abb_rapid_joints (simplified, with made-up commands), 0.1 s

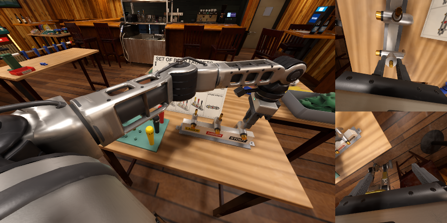R joints 119 61 -89 106 112 -111 50, 376 -281 311, 0 0 -100, 0 -100 0, 110. L joints 88 -6 -84 47 84 -93 155, 535 -43 125, 0 0 -100, 98 22 0, 29. Torso joints 453. Base. Head 34 42. Camera 108 47 453, 61 42 -67, 57 -82 0
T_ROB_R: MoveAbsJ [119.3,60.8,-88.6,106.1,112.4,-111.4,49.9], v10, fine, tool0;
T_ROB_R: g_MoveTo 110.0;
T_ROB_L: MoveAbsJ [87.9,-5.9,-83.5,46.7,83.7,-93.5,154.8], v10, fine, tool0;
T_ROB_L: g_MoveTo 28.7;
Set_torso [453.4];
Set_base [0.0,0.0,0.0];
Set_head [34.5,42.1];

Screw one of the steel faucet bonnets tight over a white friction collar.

T_ROB_R: MoveAbsJ [119.2,60.7,-88.6,105.9,112.4,-111.4,49.7], v10, fine, tool0;
T_ROB_L: MoveAbsJ [87.1,-5.9,-83.6,46.7,83.2,-92.9,143.7], v40, fine, tool0;
T_ROB_L: g_MoveTo 0.0;
Set_base [-0.1,0.0,0.0];
Set_head [34.4,42.0];
